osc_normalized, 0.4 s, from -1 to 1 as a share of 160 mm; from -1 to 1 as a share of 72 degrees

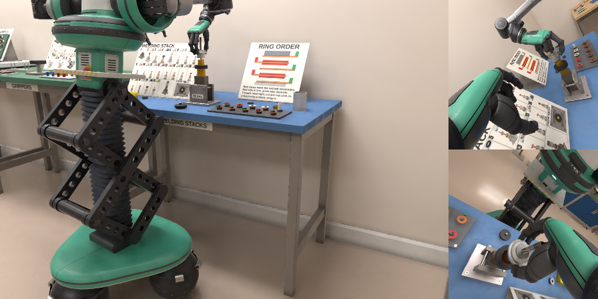R 470 -46 984, 0 -1 -100, -100 0 0, 47, tips 14 15 124, 24 76 125, 6 76 125, -10 43 56, -22 42 51. L 455 217 1040, 21 -37 -91, -46 78 -42, 47, tips 15 -4 125, 15 -90 125, 7 -43 74, -10 -40 66, -22 -39 60. Base. Camera -790 -1147 1049, 76 58 -30, 61 -79 -1

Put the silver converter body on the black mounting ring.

[-0.004, 0.001, -0.030, 0.000, 0.001, -0.153, 0.34, 0.000, -0.012, 0.000, 0.000, 0.006, 0.000, 0.000, 0.009, 0.003, 0.000, 0.000, 0.000, 0.000, 0.000, 0.000, 0.000, 0.000, 0.000, 0.000, 0.000, 0.000, 0.00, 0.000, 0.000, 0.000, 0.000, 0.000, 0.000, 0.000, 0.000, 0.000, 0.000, 0.000, 0.000, 0.000, 0.000, 0.000, 0.000, 0.000, 0.000]
